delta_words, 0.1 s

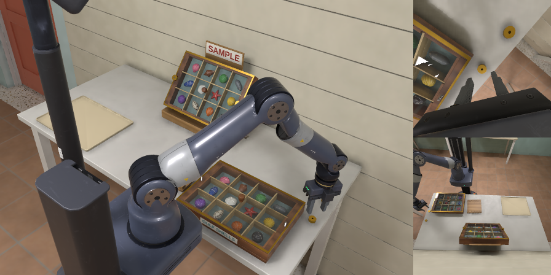R 402 969 887, -1 100 0, 96 1 27, 42. Base. Camera 1840, 2 61 79, 100 -3 0

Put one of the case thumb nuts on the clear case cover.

R right 1 down 7 away 1 tipaway 0 B500500500
